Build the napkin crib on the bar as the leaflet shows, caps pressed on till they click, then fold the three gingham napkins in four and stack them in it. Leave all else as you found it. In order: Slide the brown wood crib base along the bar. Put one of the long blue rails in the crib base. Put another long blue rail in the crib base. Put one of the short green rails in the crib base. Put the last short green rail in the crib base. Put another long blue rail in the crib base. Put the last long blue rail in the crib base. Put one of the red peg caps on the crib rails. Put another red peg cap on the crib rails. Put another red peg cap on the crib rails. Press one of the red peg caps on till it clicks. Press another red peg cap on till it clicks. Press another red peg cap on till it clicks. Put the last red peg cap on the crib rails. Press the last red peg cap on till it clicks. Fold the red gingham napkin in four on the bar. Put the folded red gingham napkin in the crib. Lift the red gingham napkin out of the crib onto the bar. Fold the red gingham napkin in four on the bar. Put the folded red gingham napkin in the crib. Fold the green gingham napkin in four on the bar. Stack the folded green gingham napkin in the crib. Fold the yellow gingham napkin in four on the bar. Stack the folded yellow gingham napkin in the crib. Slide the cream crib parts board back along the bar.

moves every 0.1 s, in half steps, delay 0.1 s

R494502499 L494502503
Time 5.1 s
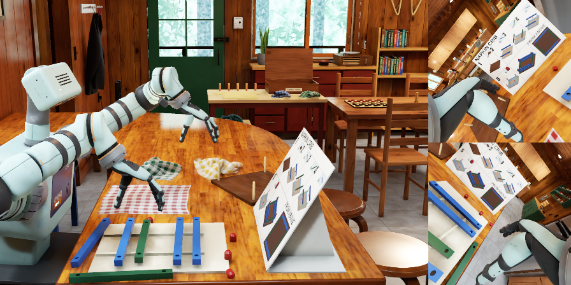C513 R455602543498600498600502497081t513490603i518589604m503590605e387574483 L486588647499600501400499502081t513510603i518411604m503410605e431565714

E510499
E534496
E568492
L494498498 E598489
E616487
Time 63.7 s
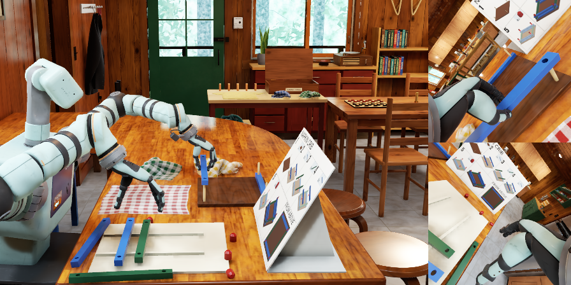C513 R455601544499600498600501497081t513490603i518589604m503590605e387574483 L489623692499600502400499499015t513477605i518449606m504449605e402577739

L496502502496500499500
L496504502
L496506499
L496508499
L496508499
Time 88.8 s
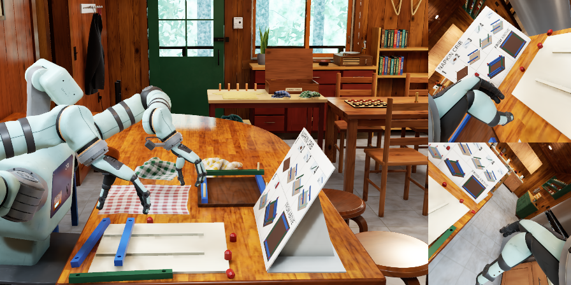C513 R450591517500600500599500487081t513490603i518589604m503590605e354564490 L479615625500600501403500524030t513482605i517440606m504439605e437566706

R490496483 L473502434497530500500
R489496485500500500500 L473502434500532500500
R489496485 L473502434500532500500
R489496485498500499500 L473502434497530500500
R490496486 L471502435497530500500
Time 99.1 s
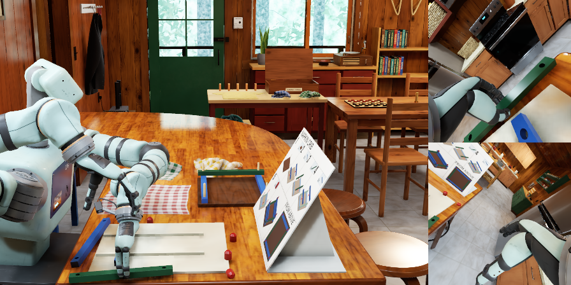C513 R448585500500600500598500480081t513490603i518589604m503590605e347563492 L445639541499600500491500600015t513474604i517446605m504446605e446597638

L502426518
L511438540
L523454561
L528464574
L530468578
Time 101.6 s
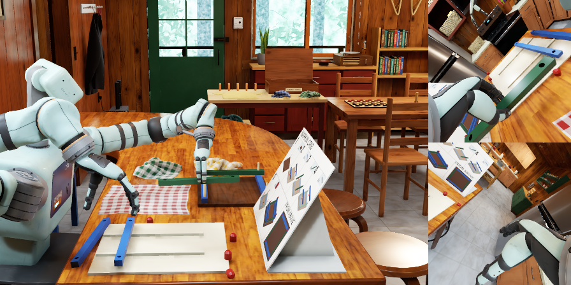C513 R448585500501600500598500480081t513490603i518589604m503590605e347563493 L489613636500600499495501600015t513474604i517446605m504446605e441593712

L532498579
L531498577500502500500
L533500570501504498500
L540502558501504498500
L550506536502506497500
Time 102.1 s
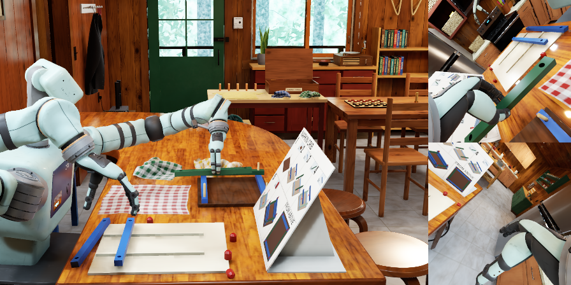C513 R448585500501600500598500480081t513490603i518589604m503590605e347563492 L500613657500600499496501600015t513474604i517446605m504446605e437594718

L555508512503510495500
L545514495503510495500
L526522484503512495500
L502522480
L483518473
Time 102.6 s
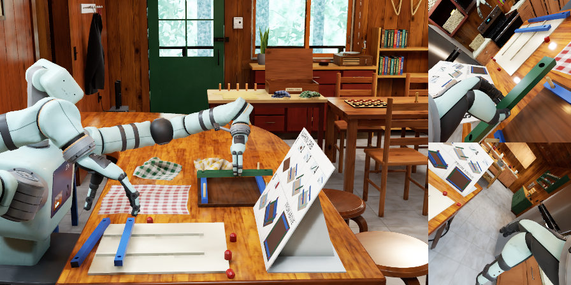C513 R448585500500600500598500480081t513490603i518589604m503590605e347563493 L516618664499600499497501600015t513474604i517446605m504446605e444593707

L473506469
L470496466503516490500
hold
hold
hold
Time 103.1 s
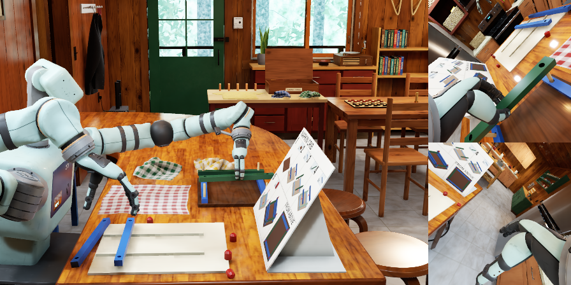C513 R448585500500600500598500480081t513490603i518589604m503590605e347563493 L517621665500600499496501600015t513474604i517446605m504446605e444595707

hold
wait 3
L470490463
L469490461
hold
hold
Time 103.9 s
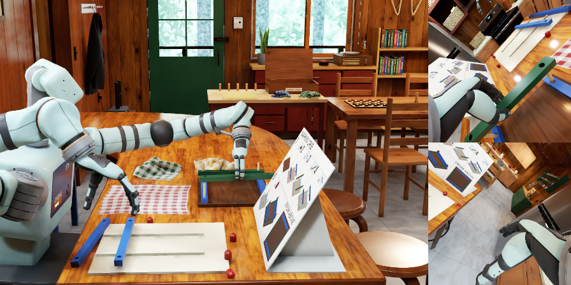C513 R448585500500600500598500480081t513490603i518589604m503590605e347563493 L517620664500600499496501600015t513474604i517446605m504446605e444595707

hold
L468494465502520494500
L468498465502522497500
L470498463
L469496461502520494500
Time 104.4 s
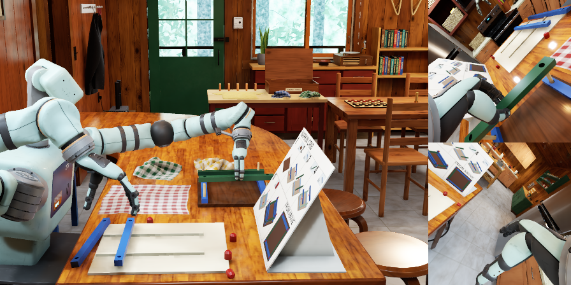C513 R448585500500600500598500480081t513490603i518589604m503590605e347563493 L517621664498600499497501600015t513474604i517446605m504446605e445595706

L468494462502520494500
hold
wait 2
L467490460
hold
hold
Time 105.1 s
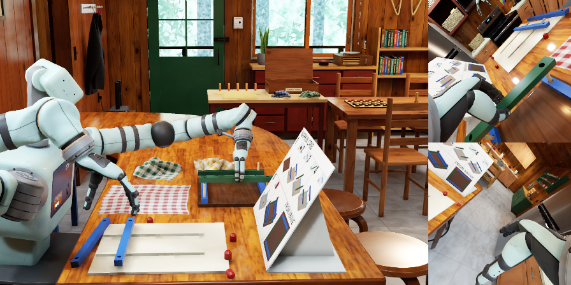C513 R448585500500600500598500480081t513490603i518589604m503590605e347563493 L517622665497600499498501600015t513474604i517446605m504446605e445595705

hold
hold
L466490461
L466492461
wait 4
L467490460
L466492461
L466496461
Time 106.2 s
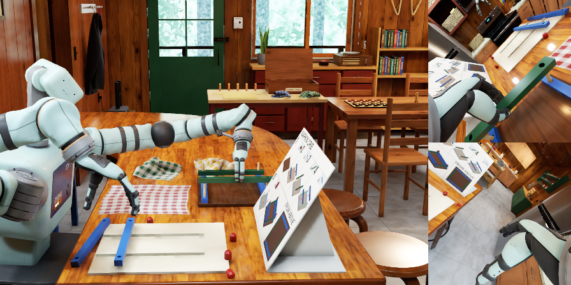C513 R448585500500600500598500480081t513490603i518589604m503590605e347563493 L517622664497600499498501600015t513474604i517446605m504446605e445596705

L468498462
L468498462
L468498462
L468498462
L469500461
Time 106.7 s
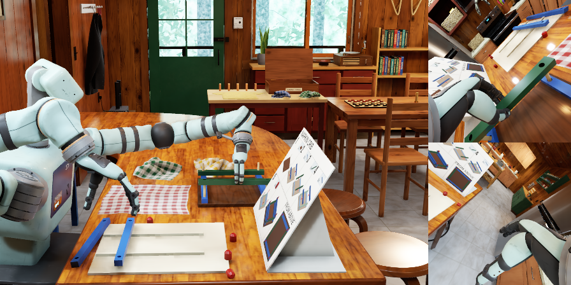C513 R448585500500600500598500480081t513490603i518589604m503590605e347563493 L516624664497600499498501600015t513474604i517446605m504446605e445597705

L471500462m500503499
L470500463
L468500462
L468500462
L470500463
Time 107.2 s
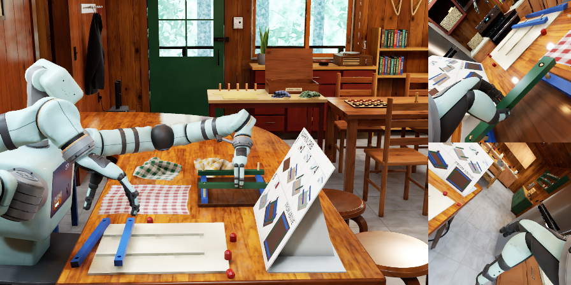C513 R448585500500600500598500480081t513490603i518589604m503590605e347563493 L516627664497600499498501600015t513474604i517446605m504445605e445599706

L470500463
L470498463
L470498463
L471500462
L471500462
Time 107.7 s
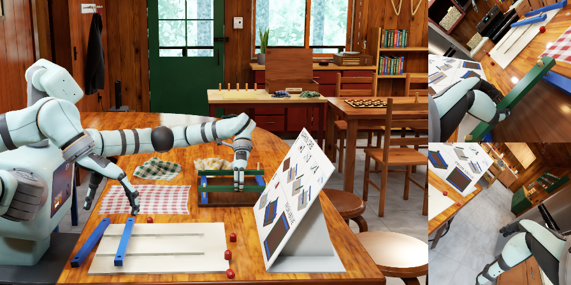C513 R448585500500600500598500480081t513490603i518589604m503590605e347563493 L516630664497600499499500600015t513474604i517446605m504445605e445600706

L470498463
L470498463
L471498465
L472496463
hold
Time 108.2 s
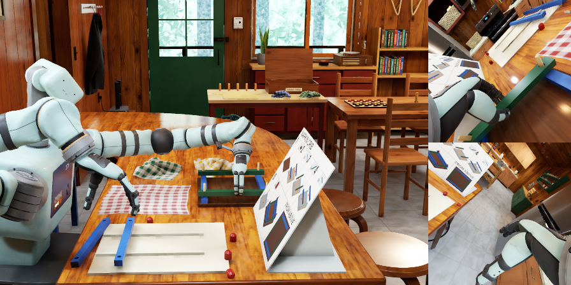C513 R448585500500600500598500480081t513490603i518589604m503590605e347563493 L516634664497600500499500600015t513474604i517446605m504445605e445602706

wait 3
L470488463t501491497i500507498
Lt500497499i500502499m500501500
Lt500501500i500499500m500499500
Lt500501500i500498500m500498500
Lt500502500i500498500m500498500
Lt500502500i500498500m500497500
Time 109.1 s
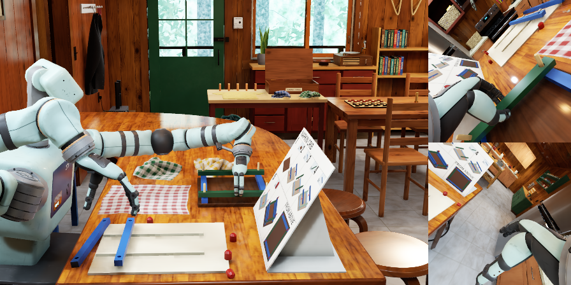C513 R448585500500600500598500480081t513490603i518589604m503590605e347563493 L516634664497600500499500600019t513475604i517444605m504444605e445603706

Lt500504500i500496500m500496500
Lt500505500
hold
Lt500503500m500499500
Li500499500
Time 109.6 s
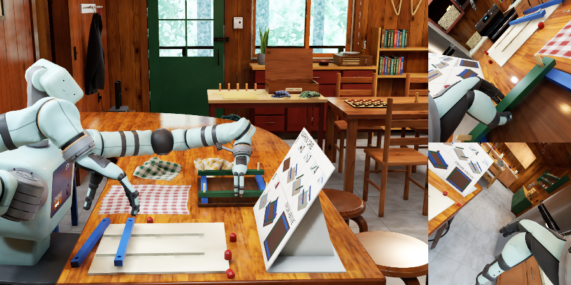C513 R448585500500600500598500480081t513490603i518589604m503590605e347563493 L516634664497600500499500600029t512481604i518440605m504440605e445603706

hold
Lt500501501
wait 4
L472486463
hold
hold
hold
L470468463500516490500
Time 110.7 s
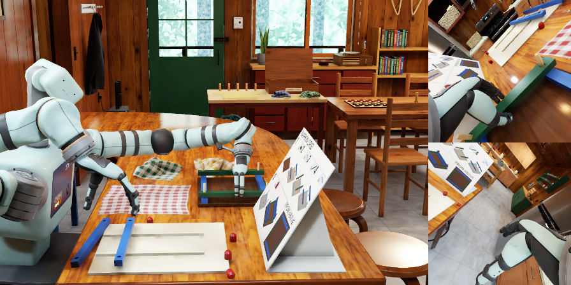C513 R448585500500600500598500480081t513490603i518589604m503590605e347563493 L517634664497600500499500600031t512482605i518439605m504439605e445602706

L468446465500514490500
L467426467503510490500
L465418463503506490500
L455434456501496491500
L444460448502484494500
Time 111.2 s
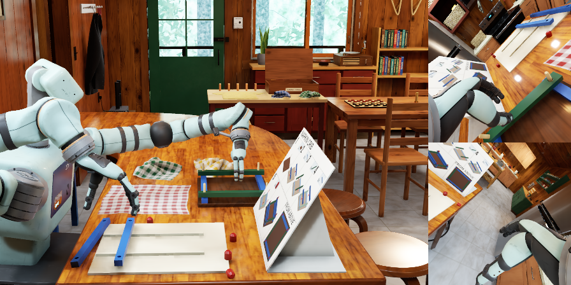C513 R448585500500600500598500480081t513490603i518589604m503590605e347563493 L515620664499600499492501600031t512482605i518439605m504439605e444596708

L440480447501478496500
L440492447500476497500
L444498448498474499500
L447498450498472499500
L446498452498472499500
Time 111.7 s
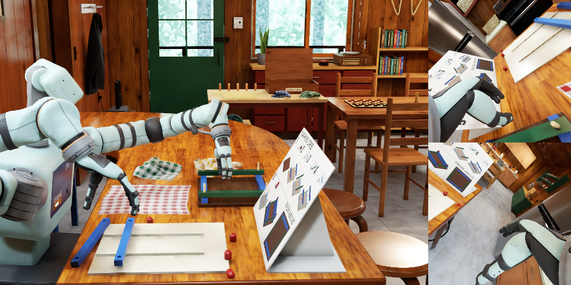C513 R448585500500600500598500480081t513490603i518589604m503590605e347563493 L503616652501600500466500594031t512482605i518439605m504439605e437595717

L448498453498470499500
L451498455497470500500
L451498455499470502500
L451496455499470502500
L449496454497470500500
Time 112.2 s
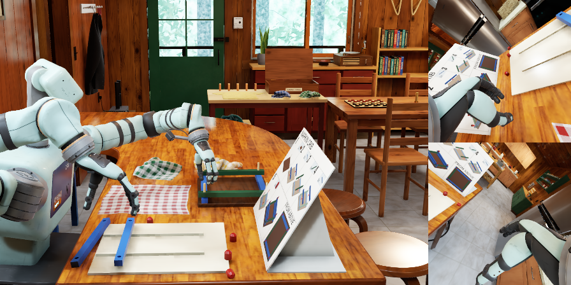C513 R448585500500600500598500480081t513490603i518589604m503590605e347563492 L490616639501600501441500581031t512482605i518439605m504439605e435590720

L448498453498470499500
L448498453500472500500
L449498451499472502500
L449500451499470502500
L447504447497470500500
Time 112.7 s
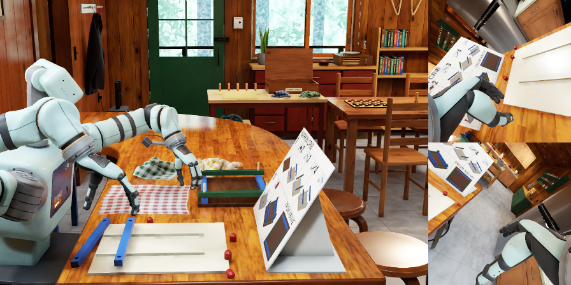C513 R448585500500600500598500480081t513490603i518589604m503590605e347563492 L477616626501600501421500561031t512482605i518439605m504439605e438582714

L445506443497470500500
L445508443499470502500
L445508443499470502500
L444508440499470502500
L444508440500470500500
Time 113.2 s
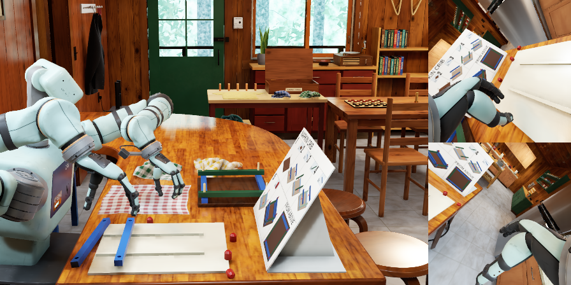C513 R448585500500600500598500480081t513490603i518589604m503590605e347563492 L464618610501600501407500536031t512482605i518439605m504439605e444570696

L445508443497472500500
L445508443497472500500
L444508445499470502500
L442510444499470502500
L443518442497476500500
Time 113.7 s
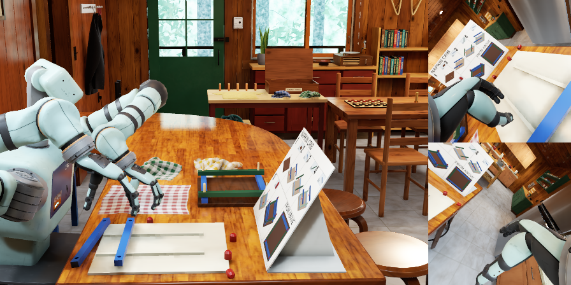C513 R448585500500600500598500480081t513490603i518589604m503590605e347563492 L450621595500600501400500508031t512482605i518439605m504439605e442555668

L445528446497482500500e501526427
L456538459499490502500e513542448
L470544473499496502500e524552470
L482538487
L488528496
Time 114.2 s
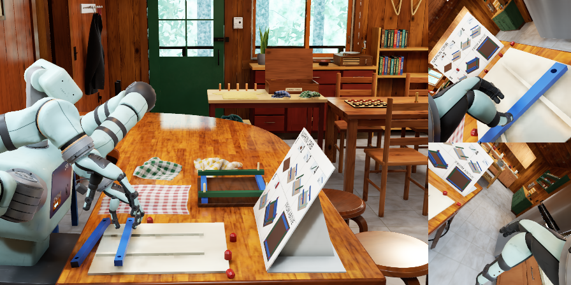C513 R448585500500600500598500480081t513490603i518589604m503590605e347563492 L440630583500600501400500496031t512482605i518439605m504439605e436554645

L493514500
hold
hold
hold
hold
L494510501
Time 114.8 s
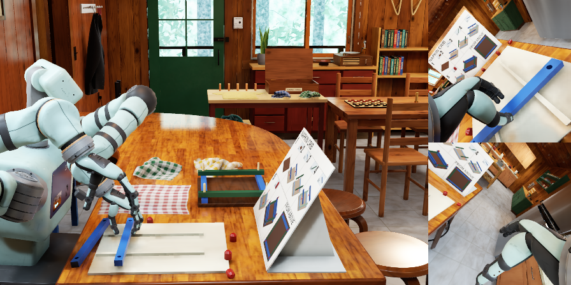C513 R448585500500600500598500480081t513490603i518589604m503590605e347563492 L439633583500600501400500496031t512482605i518439605m504439605e436556643

L493522500
L493526500
L493524500
L493514500
hold
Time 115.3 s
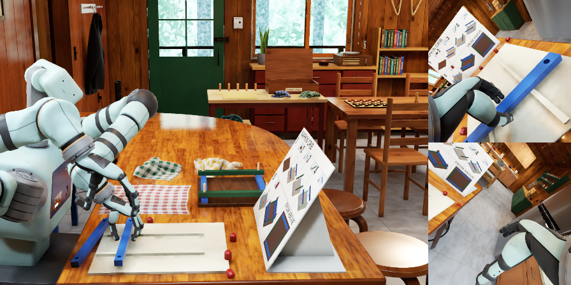C513 R448585500500600500598500480081t513490603i518589604m503590605e347563492 L439638583500600501400500496031t512482605i518439605m504439605e437559641

hold
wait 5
Lt501494500i500504500m500505500
hold
Lt500494500i500504500m500505500
Lt500495500i500504500m500505500
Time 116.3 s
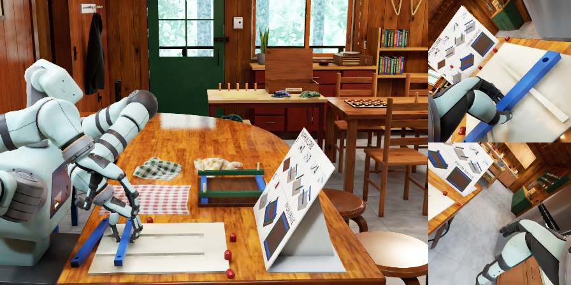C513 R448585500500600500598500480081t513490603i518589604m503590605e347563492 L439639583500600501400500496022t513478605i518442605m504443605e437559641

Lt500496500i500504500m500505500
Lt500500499i500504500m499500500
Li500504500
Lt500495499i500501500m500502500
Lt501488498i500504499m501504499
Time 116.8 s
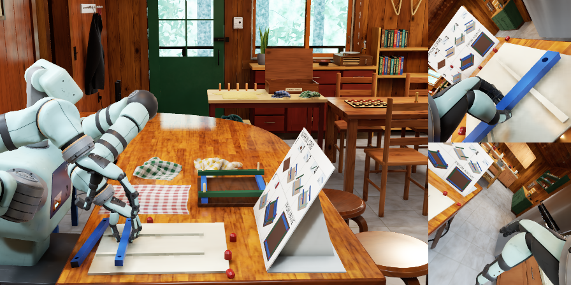C513 R448585500500600500598500480081t513490603i518589604m503590605e347563492 L439639583500600501400500496018t513477604i518446605m503445605e437559641

Lt502483495i500507497m501506498
Lt502483495i500509497
Lt501484495m500507497
hold
hold
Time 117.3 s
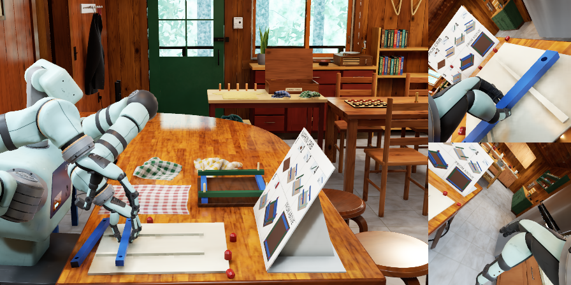C513 R448585500500600500598500480081t513490603i518589604m503590605e347563492 L439639583500600501400500496015t513474604i518446605m503446605e437559641

L493478500
L494456501
L499440512e523500554
L509434526
L521444547
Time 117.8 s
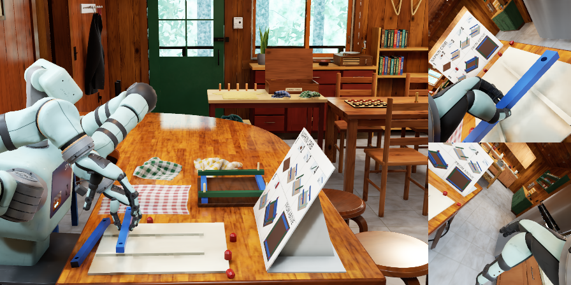C513 R448585500500600500598500480081t513490603i518589604m503590605e347563492 L440629585500600501400500496015t513474605i518446605m503446605e436554645

L529462563
L534472569
L535472572e535536606
R493500500 L533472570
L533472570
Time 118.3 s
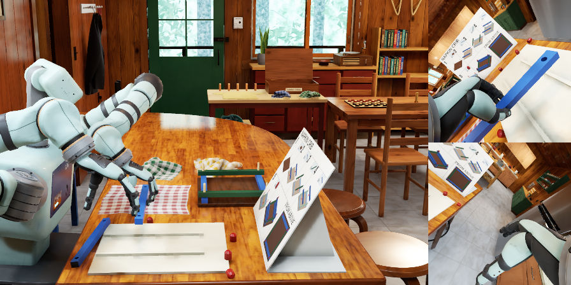C513 R448585500500600500598500480081t513490603i518589604m503590605e347563492 L450619603500600500400500496015t513474605i518446605m503446605e438550667

L534472569
L534476569
L538486571
L539494572
L540496571e506568578
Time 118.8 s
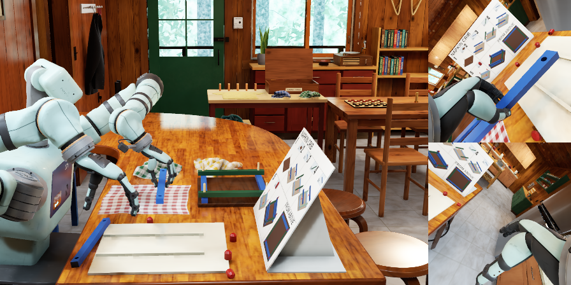C513 R448585500501600500598500480081t513490603i518589604m503590605e347563492 L461613622499600500400499496015t513474605i518446605m503446605e436553693

L540498571
L543500570
L542500569
L540500571
L542498572
